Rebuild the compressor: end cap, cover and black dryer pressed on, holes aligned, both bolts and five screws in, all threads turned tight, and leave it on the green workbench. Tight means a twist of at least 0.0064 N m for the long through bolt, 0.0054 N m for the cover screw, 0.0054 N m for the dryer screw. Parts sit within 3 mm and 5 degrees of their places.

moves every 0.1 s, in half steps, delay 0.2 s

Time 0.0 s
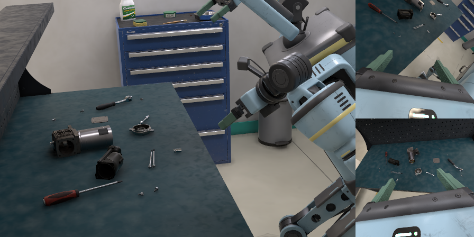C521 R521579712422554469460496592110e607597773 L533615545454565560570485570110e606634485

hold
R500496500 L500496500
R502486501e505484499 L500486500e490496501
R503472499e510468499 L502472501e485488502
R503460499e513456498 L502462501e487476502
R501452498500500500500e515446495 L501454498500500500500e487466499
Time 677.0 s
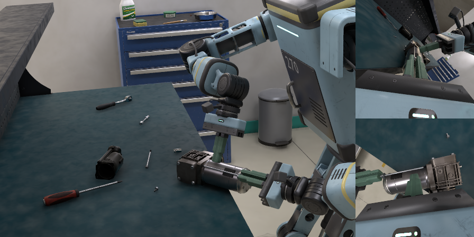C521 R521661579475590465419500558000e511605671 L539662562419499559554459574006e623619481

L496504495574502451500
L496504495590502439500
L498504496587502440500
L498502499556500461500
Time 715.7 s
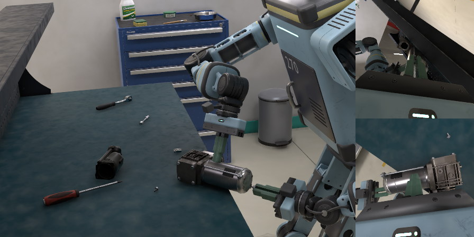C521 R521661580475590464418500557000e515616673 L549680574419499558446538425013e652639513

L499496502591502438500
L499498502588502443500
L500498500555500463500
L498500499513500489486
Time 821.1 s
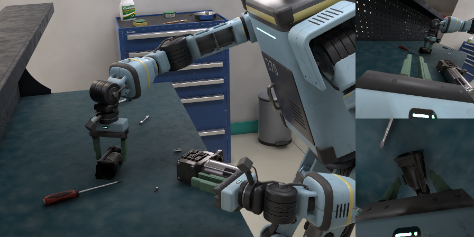C521 R442671610500600500403500525075e495602664 L507645523419499558558500581017e625647512

R500506500
hold
R500500500500500500460
R500500500500500500460
R500500500500498500460
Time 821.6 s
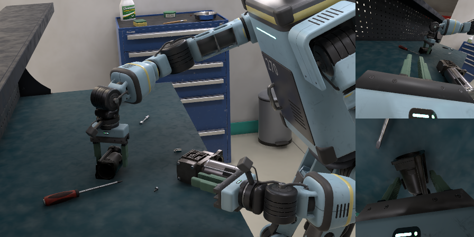C521 R442674610500600500403500525075e495603663 L507645523419499558558500581017e625647512

R500500500500500500460
R500500500500500500490
R500500500500500500490
R500500500500500500490
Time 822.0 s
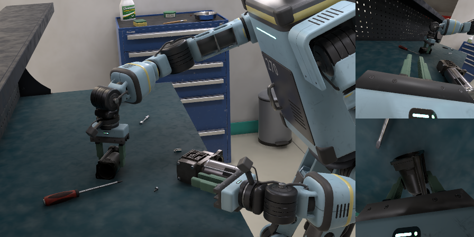C521 R442674610500600500403500525059e495603663 L507645523419499558558500581017e625647512

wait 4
R500480500
R500460500
R500448500
R502446501
R500432500
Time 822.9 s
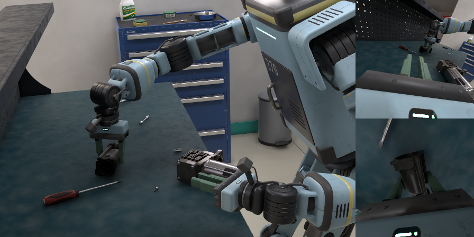C521 R442668610500600500403500525059e494599665 L507645523419499558558500581017e625647512

R500428500
R500454500
R500486500
R500500500
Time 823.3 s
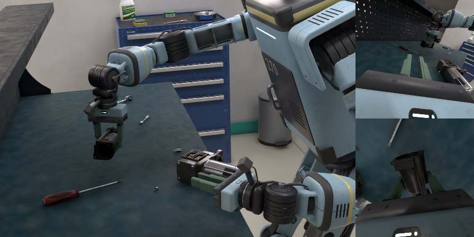C521 R442654610499600500403500525059e492593668 L507645523419499558558500581017e625647512

hold
B499500500
B490500500
B475500500
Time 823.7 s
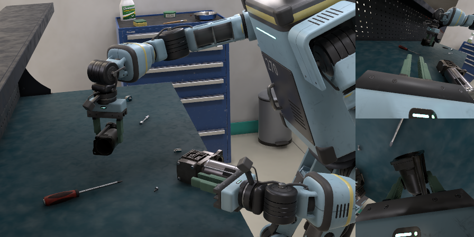C521 R442654610500600500403500524059e493593668 L507645523419499558558500581017e625647512

B463500500
R511492502501500503500 B461499500
B470499500
hold
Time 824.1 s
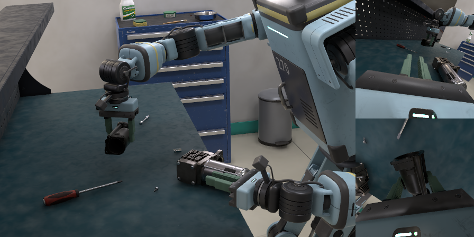C521 R456653612499600500403499524059e506593670 L521645525419499558558500581017e639647515

hold
hold
hold
hold
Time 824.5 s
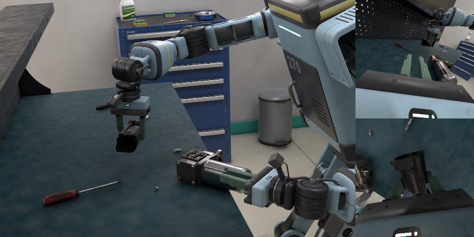C521 R458654613500600500403500525059e509593671 L523645526419500558558499581017e642647515

hold
hold
hold
hold
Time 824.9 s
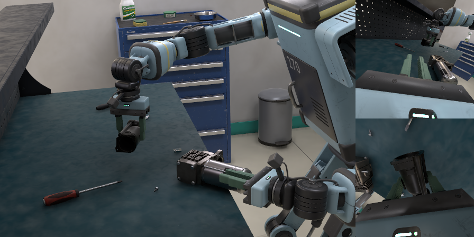C521 R458654613499600500403499524059e509593671 L523645526419499558558500581017e642647515

hold
R536496494500530500500 L512502542476500516540
R570494488499560502500 L524504584451500531540
R586492489499570502500e502522539 L531504605441498540540
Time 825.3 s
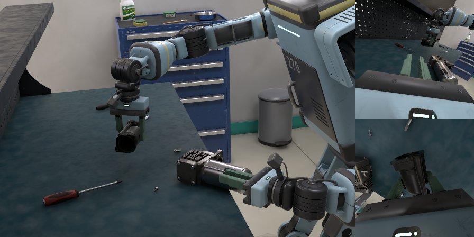C521 R461653612500600500406500533059e509593673 L524645529419499558558508581023e643647518

R588490490497574501500 L531504607439498540540
R588492485498578499500 L531506607439500540533
R589492483498580499500 L532504610438500542500
R594492484498580499500 L533504613435500543500
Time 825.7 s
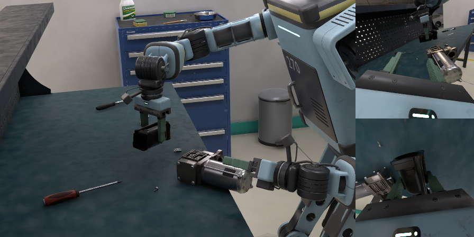C521 R480652609499600500438499578059e510598680 L532646553418500558546559566080e652650535

R594490486500580500500 L535504614434500544500
R584492487500574500500 L530504602441502540500
R555496491500548500500 L519502565461502526500
R529498494500526500500 L510502534478500513500
